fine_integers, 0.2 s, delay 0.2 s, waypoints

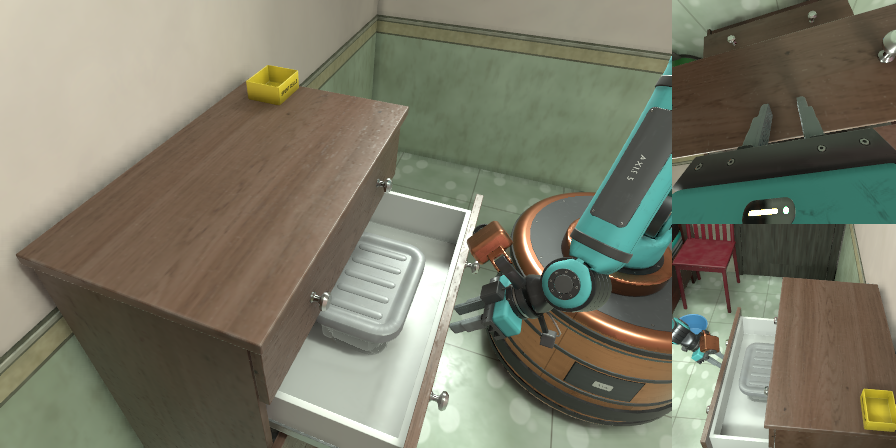R 648 97 105, 49 -48 -73, 71 71 0, 36. Camera 1083 499 816, -30 -69 -66, -92 39 1
64792,9652,10518,9263,22316,-3636,3622

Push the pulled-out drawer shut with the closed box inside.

72262,2201,10226,8549,20714,-4353,3607
